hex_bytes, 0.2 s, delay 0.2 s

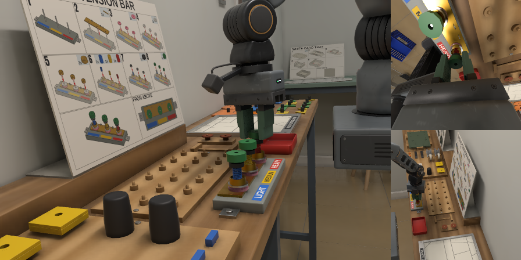R 99 134 631, 2 100 -3, -80 3 60, 26. Camera 202, -1 19 98, 100 8 0

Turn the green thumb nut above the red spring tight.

8008018008008008019D5
